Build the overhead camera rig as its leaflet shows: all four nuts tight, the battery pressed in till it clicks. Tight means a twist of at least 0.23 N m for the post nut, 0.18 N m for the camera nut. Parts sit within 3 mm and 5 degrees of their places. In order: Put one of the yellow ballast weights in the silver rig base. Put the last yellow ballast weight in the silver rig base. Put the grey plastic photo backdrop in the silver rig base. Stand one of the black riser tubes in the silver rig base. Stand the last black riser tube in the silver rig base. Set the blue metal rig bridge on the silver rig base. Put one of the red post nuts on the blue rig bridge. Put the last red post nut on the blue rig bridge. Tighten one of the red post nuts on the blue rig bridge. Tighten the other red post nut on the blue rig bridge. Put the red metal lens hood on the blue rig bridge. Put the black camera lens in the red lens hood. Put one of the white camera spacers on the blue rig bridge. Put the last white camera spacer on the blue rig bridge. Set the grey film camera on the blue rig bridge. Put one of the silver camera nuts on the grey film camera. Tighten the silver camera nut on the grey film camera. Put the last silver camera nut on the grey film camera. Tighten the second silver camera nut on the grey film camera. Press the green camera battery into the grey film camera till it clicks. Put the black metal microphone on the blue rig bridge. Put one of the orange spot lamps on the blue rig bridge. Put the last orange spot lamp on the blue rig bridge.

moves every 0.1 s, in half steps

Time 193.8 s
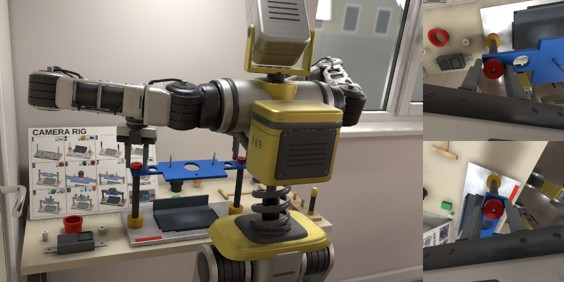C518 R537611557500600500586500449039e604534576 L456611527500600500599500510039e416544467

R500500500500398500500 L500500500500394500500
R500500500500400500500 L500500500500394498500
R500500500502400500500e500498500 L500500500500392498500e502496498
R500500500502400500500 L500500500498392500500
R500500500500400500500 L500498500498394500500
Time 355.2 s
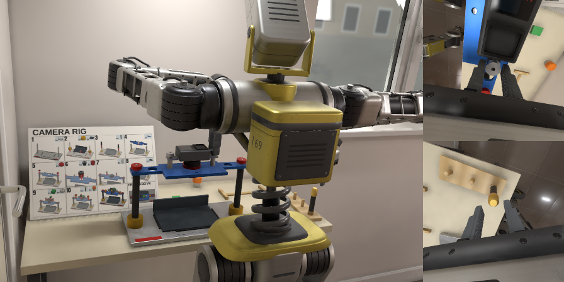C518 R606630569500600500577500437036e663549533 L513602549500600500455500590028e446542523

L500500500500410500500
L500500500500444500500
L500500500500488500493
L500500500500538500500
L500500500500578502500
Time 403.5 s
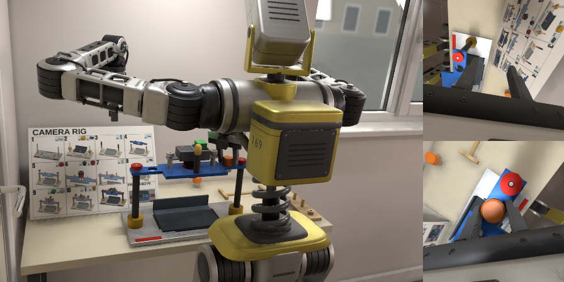C518 R526612554514594532591500459042e576538574 L434579545500600500466500594050e418539476

R500486500
R500466500
R498456506498502502500
R495462516496508502500
R490474531494516502505
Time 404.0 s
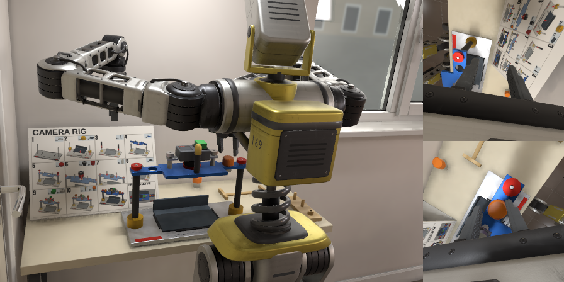C518 R525603556514595530589501455044e578533574 L434579545500600500466500594050e418539476

R483490547490524505500
R479500559488530507497
R479502561488532509500
R479502561491532511500
R477502561491532511500
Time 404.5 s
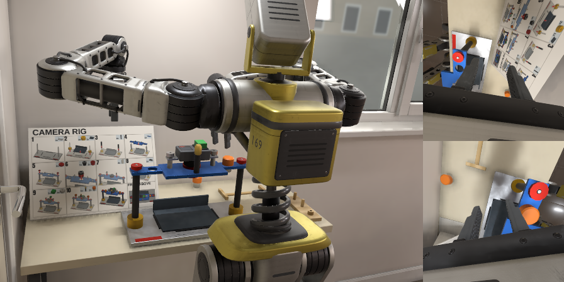C518 R520603572513598515573501432044e582537576 L434579545500600500466500594050e418539476

R475500563491532511500
R475500563491532511500
R475502563493530510503
R477504561495530512500
R477510557495532514500
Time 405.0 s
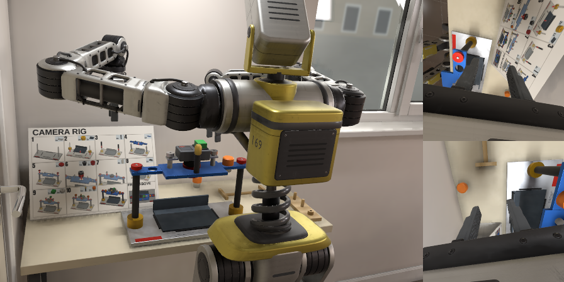C518 R513603588507600504552500414047e581541576 L434579545500600500466500594050e418539476

R479516553495532514500
R479522549495532512500
R480530545497532512500
R482538541497530514506
R484544539499530516500
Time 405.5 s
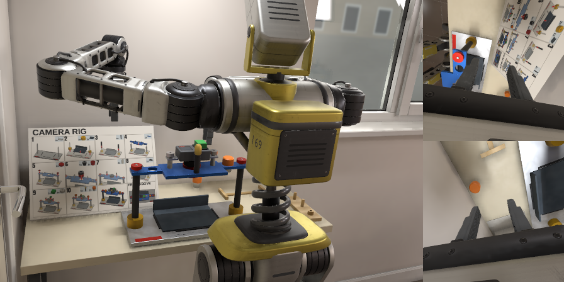C518 R507612602493600498521500402053e577548575 L434579545500600500466500594050e418539476

R486552533499532514500
R488558529499532514500
R487562527501532514500
R489562527503532514500
R489564527503532516500
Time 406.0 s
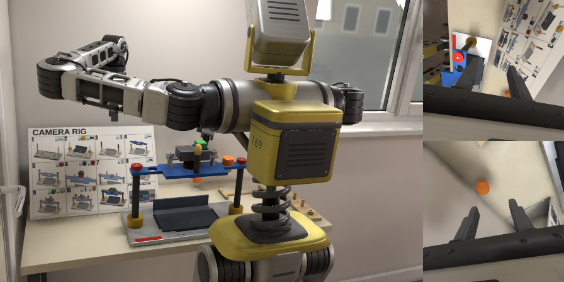C518 R504628610480598502489500401053e576558574 L434579545500600500466500594050e418539476

R487564527503532516500
R487564527503530514500
R489562527505530514500
R491554525505528512500
R493540518504520508500
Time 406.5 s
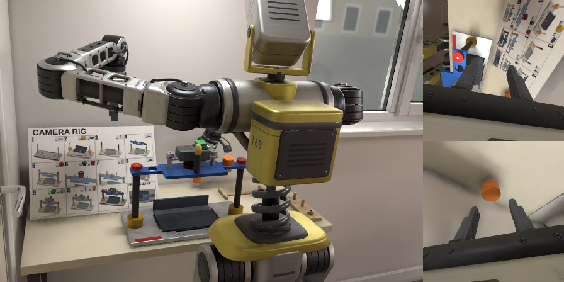C518 R501644617470595512462500407053e573569571 L434579545500600500466500594050e418539476

R495524510504512506500
R500510504
R502502502
R500500502500500500500
hold
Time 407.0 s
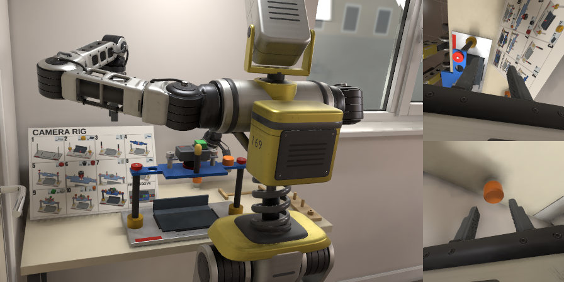C518 R500647618469594514459500409053e572571570 L434579545500600500466500594050e418539476

hold
R498522496
R498544494
R498548496
R500536500
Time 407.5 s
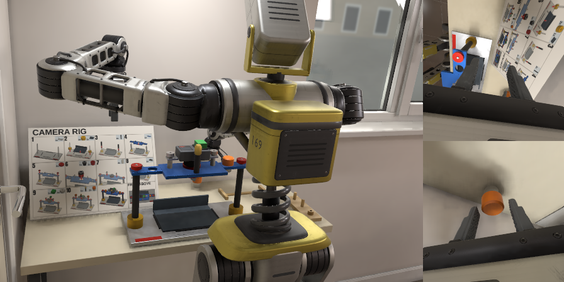C518 R500655617469594514459500409053e568575566 L434579545500600500466500594050e418539476

R502522500
hold
hold
R500498500500500500476
hold
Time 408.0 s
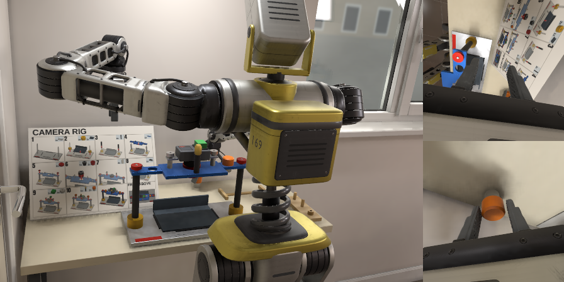C518 R500656617469594514459500409037e567576565 L434579545500600500466500594050e418539476

R500500500
hold
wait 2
R498474498500498500500
R496446492500496500500
R493420482500488500500
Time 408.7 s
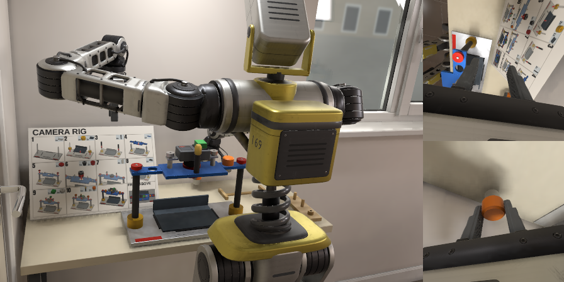C518 R500653617469594514460500408037e571573568 L433579545500600500466500594050e418539476

R486404469498480500500
R484398463498476500500
R484398461500474500500e527442521
R484396461500474500500e517438517
R484396461498474500500
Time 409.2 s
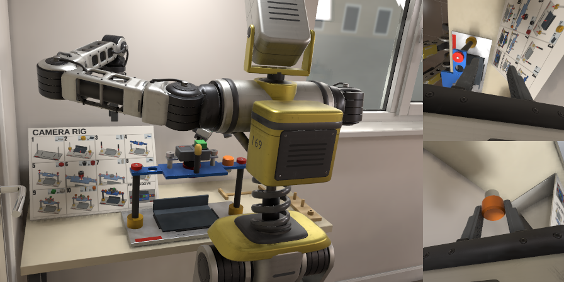C518 R496624607467594507481501402037e580557575 L434579545500600500466500594050e418539476

R484398461498474500500
R482400457500474500500
R477408447500474500500
R472418433498472500500
R465440418498470500500
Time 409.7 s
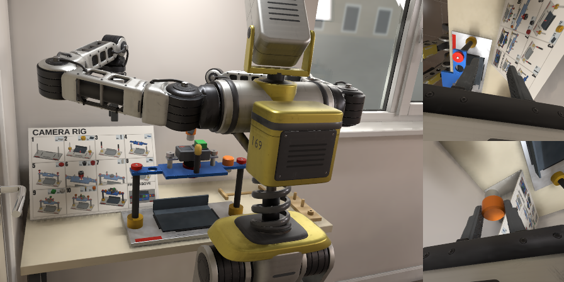C518 R491598593466594498506500400037e579545576 L434579545500600500466500594050e418539476

R461462406500472500500
R459482400500474500500
R459494400500474500500
R458502398500474500500
R458504398500476500500
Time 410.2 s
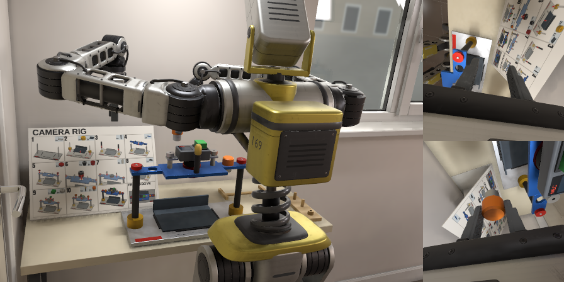C518 R480593565468594490532501405037e570542573 L434579545500600500466500594050e418539476

R458510398500476500500
R458516398498476500500
R461522400498476500500
R463524406500476500500
R470522424500480502500
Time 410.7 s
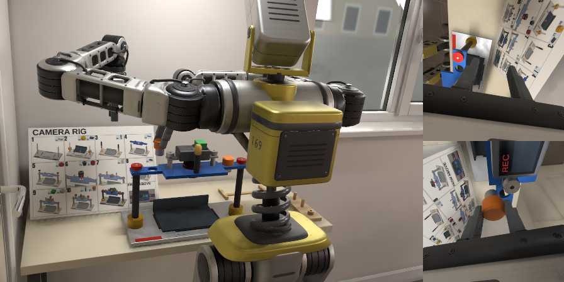C518 R470597540471594483551500414037e555544566 L434579545500600500466500594050e418539476

R477518445500486502500
R488510473500492500500
hold
hold
hold
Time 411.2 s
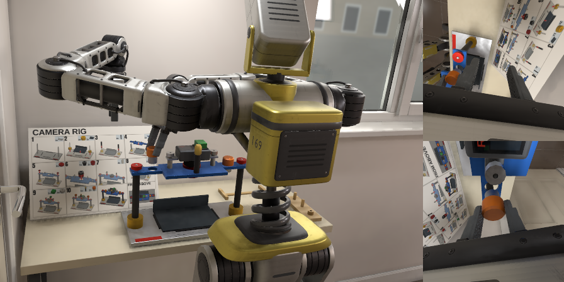C518 R466600530472594480559500419037e550546563 L434579545500600500466500594050e418539476

hold
R500516500
R502530500
R502528500
R500522500
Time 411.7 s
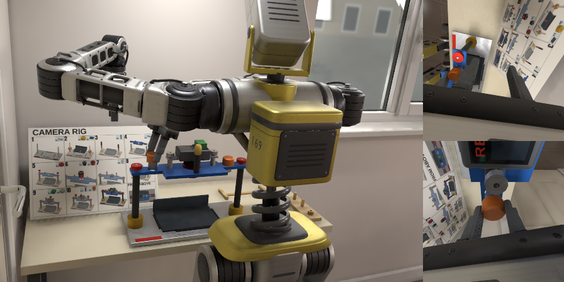C518 R466605530472594480559500419037e550548563 L434579545500600500466500594050e418539476

R500524500
R500528500
R500526500
R500518500
R500510500
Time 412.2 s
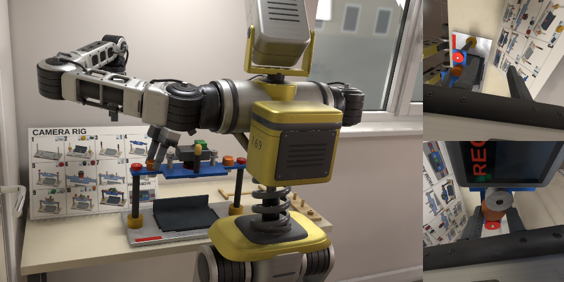C518 R466611530472594480558500419037e550551562 L434579545500600500466500594050e418539476

hold
hold
R500504500500500500515
R500504500500500500512
hold
hold
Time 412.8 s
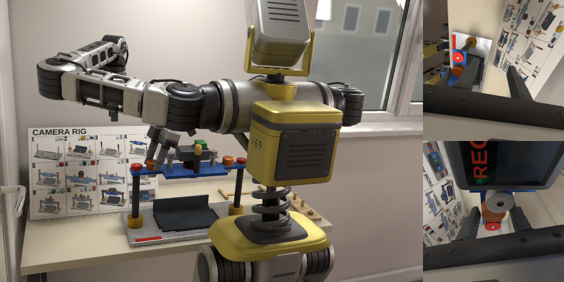C518 R466612530472594480558500419049e550552562 L434579545500600500466500594050e418539476

R502488498
R500466498
R500444500
R500426502
R500414502
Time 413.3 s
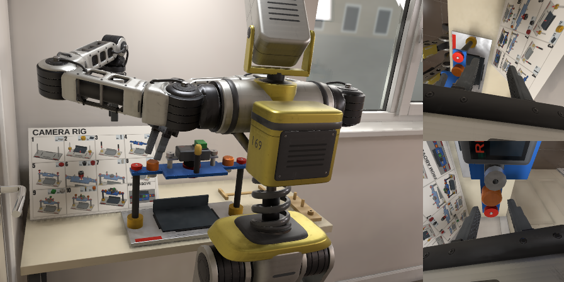C518 R466600530472594480558500419049e551546563 L434579545500600500466500594050e418539476

R500406500
R500412500
R500432498
R500458498
hold
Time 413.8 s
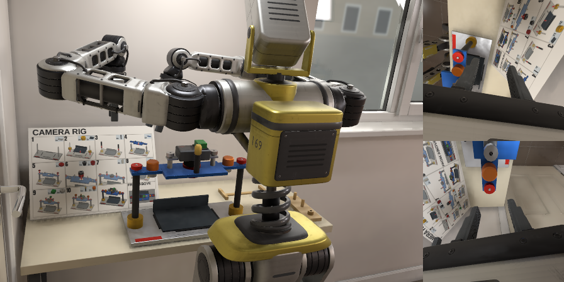C518 R467580530472594480558500419049e551536562 L434579545500600500466500594050e418539476

hold
hold
R500500500
hold
hold
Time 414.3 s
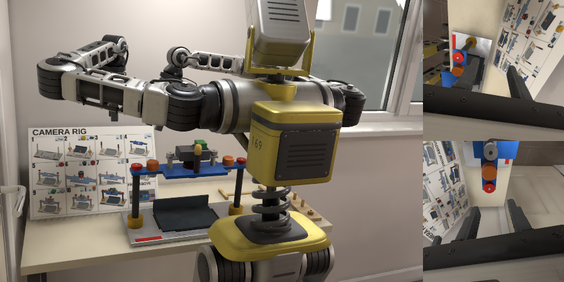C518 R467580530472594480559500419049e551535562 L434579545500600500466500594050e418539476

hold
hold
hold
hold
hold
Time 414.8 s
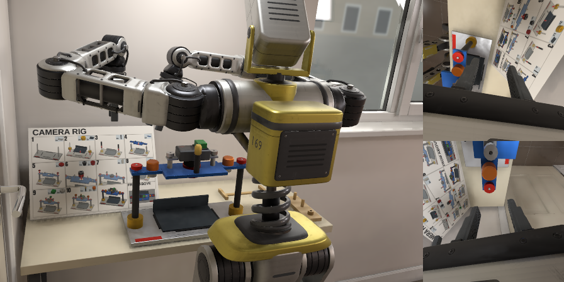C518 R467580530472594480559500419049e551535562 L434579545500600500466500594050e418539476

done
